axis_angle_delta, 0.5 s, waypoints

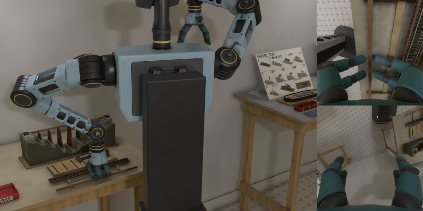R 508 -258 492, 0 0 -100, 0 100 0, 112, tips 19 -66 131, 19 66 131, -19 66 131, -19 -66 131. L 224 221 3, 0 0 -100, 94 33 0, 15, tips 18 16 109, 19 -16 109, -19 -15 109, -19 16 109. Base. Camera -1327 329 881, 92 -21 -34, -23 -97 0

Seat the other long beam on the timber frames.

right position: 0.0 0.0 0.0
left position: 0.1 0.0 0.0; rotation: -0.03 -0.20 0.98 0.5; gripper: 0.0; thumb: 0.0 -0.9 0.0; index: 0.0 0.8 0.0; middle: 0.0 0.8 0.0; ring: 0.0 -0.8 0.0
base: 0.0 0.0 0.0
